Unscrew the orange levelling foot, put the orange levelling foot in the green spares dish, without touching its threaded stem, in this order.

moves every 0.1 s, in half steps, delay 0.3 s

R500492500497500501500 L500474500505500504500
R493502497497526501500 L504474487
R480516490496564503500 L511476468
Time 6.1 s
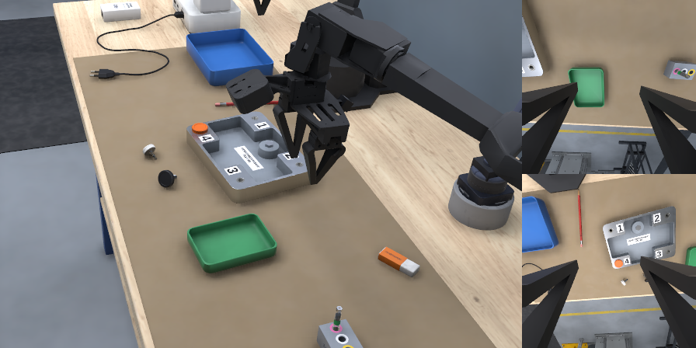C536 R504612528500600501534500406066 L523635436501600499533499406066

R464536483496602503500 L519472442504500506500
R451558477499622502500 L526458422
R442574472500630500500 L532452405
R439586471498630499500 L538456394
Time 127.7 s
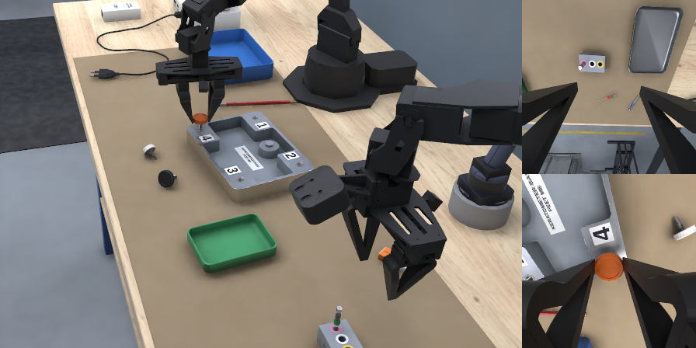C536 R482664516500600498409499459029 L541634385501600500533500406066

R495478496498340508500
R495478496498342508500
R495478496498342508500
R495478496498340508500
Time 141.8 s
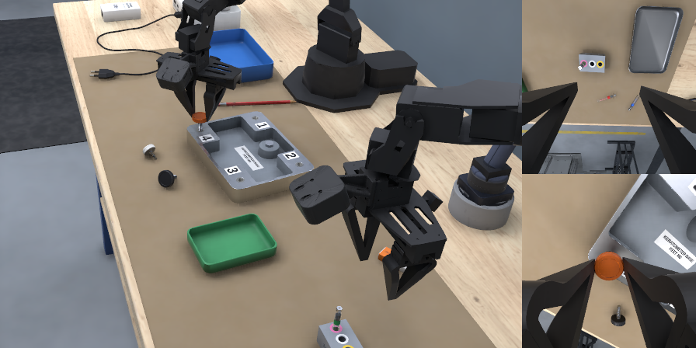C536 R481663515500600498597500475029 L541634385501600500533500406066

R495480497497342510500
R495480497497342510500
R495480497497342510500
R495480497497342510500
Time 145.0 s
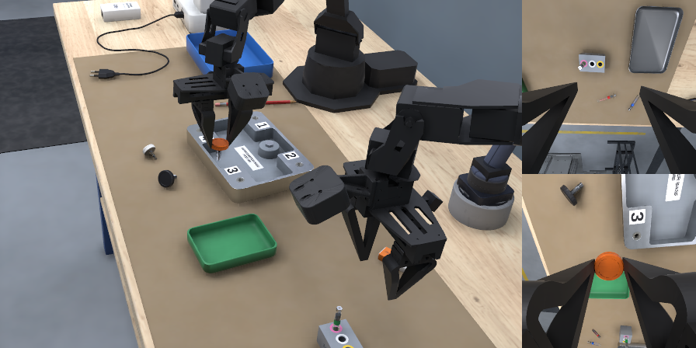C536 R493649469496599487592509538029 L541634385501600500533500406066

R519508418489570490500
R512504442492546494500
R507496466
hold
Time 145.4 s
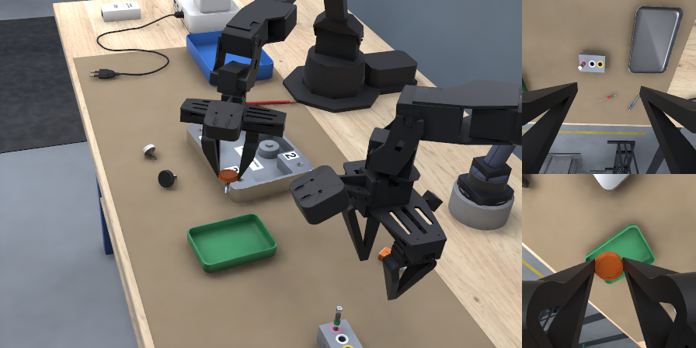C536 R497652452494599484599503484029 L541634385501600500533500406066

hold
R499492488489502504500
R501502485481500507500
R502518483471500510500
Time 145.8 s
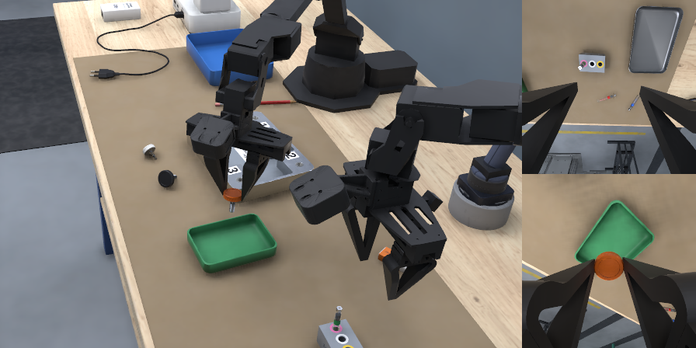C536 R499654446494598483594499465029 L541634385501600500533500406066

R504516482460500514500
R503502479449500518500
R503492479447500519500
R502486483450500516500
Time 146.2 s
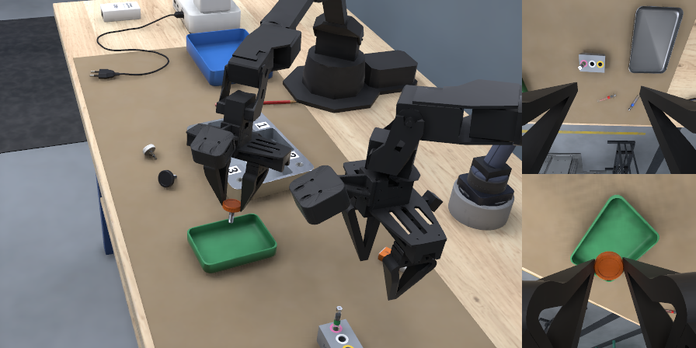C536 R499659445493598481594499465029 L541634385501600500533500406066

R501478485458500513500
R501470489469500509500
R500470491
hold
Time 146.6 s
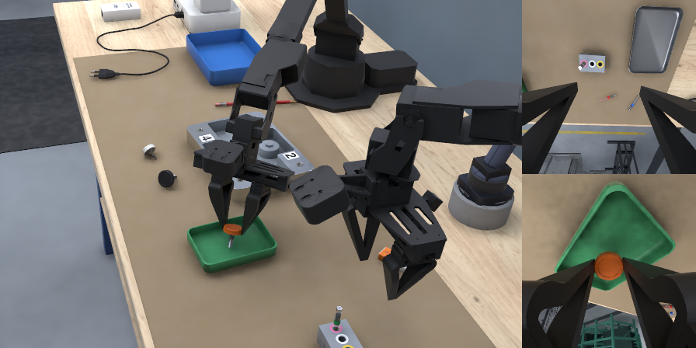C536 R499669443486591460594499465029 L541634385501600500533500406066

hold
R500470496494498504513
hold
hold
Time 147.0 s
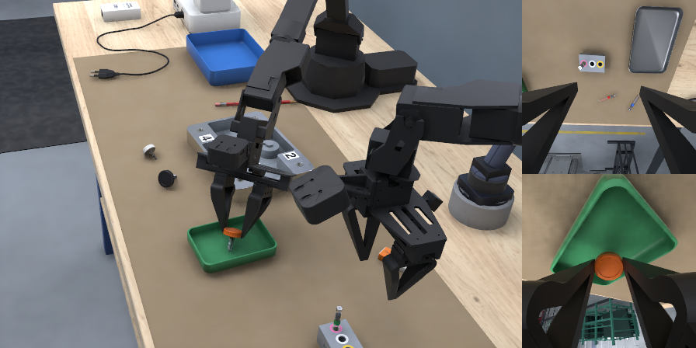C536 R499669442483585451593498465029 L541634385501600500533500406066

hold
R500454496496500503500
R501428498503500499500
R504396502508500497500
